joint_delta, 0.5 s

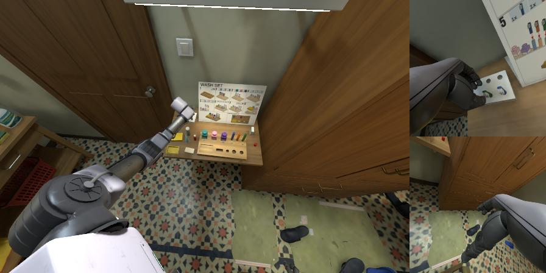R joints -41 21 129 5 -50 17, 270 -330 83, 0 0 -100, 100 0 0, 96, tips 15 -12 123, 26 105 124, 5 106 125, -16 106 122, -40 102 103. L joints 25 27 56 -1 -57 46, 554 596 92, -1 0 -100, -62 -78 1, 25, tips 15 -27 124, 22 -67 125, 5 -67 126, -11 -40 66, -27 -38 59. Torso joints 539. Base. Head 45 60. Camera 207 47 856, 35 36 -87, 71 -70 0

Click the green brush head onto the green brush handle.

Rt500500500i500500500r500500500 L519479415458562536491t500495500i500504500m500506500r500500500l500500499 B500500500
